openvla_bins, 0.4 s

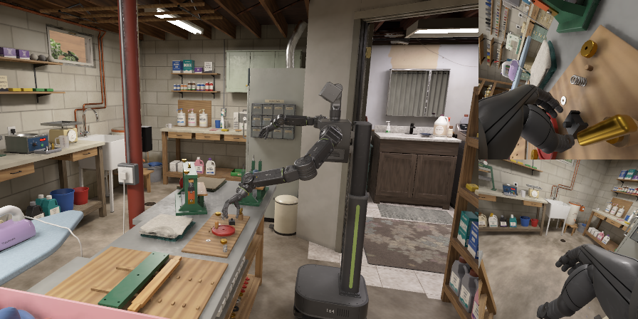R 182 -175 2618, -44 90 -2, -55 -24 80, 64, tips 13 1 104, 18 77 106, 3 78 106, -10 78 102, -23 77 91. L -37 284 1670, 3 97 -23, 99 0 10, 37, tips 13 -14 104, 18 -65 106, 4 -64 105, -11 -65 102, -23 -67 92. Base. Camera 667, 2 -98 -20

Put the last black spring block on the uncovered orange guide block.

128 128 128 128 128 128 202 128 128 128 128 128 128 128 128 128 128 128 128 128 128 128 128 138 130 128 128 128 118 128 128 128 128 128 128 128 128 128 128 128 128 128 128 128 128 128 128
